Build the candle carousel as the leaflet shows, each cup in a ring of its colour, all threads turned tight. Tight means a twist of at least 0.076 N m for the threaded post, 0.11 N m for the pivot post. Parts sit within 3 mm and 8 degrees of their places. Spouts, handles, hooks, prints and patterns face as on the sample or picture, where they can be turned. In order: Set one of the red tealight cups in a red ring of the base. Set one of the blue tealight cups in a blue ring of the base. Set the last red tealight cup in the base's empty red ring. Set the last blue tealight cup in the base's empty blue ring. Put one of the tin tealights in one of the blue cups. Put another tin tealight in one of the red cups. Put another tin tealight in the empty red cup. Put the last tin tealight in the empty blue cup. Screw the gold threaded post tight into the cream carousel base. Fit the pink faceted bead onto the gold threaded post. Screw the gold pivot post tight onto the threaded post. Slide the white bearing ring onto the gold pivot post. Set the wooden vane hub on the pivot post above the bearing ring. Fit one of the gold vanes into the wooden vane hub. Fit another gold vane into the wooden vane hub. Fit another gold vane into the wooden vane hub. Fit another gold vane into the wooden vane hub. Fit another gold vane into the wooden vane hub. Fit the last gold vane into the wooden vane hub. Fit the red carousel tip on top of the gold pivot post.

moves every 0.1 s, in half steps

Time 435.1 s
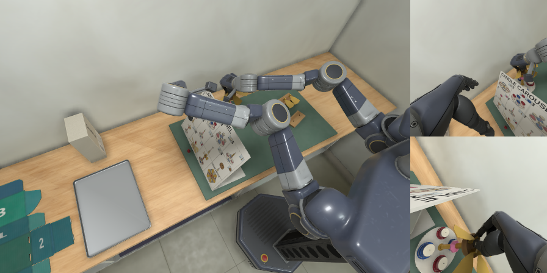C558 R535690433519594529431492572000t513539623i516553626m506545563r490543556l478541551e622632401 L488640370517597516528510405096t515512623i521394624m504394625r487393622l472396602e554622342

R504498499
R503502500
R503508500t508517493i504481492
R504512499
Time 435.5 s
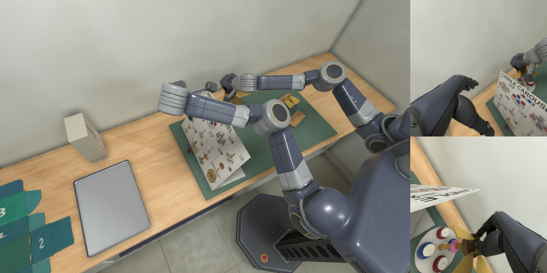C558 R535690433519594529431492572000t513539623i516553626m506545563r490543556l478541551e622632401 L488640370517597516528510405096t515512623i521394624m504394625r487393622l472396602e554622342

R504516499
R504520499
R504520502
R504518502
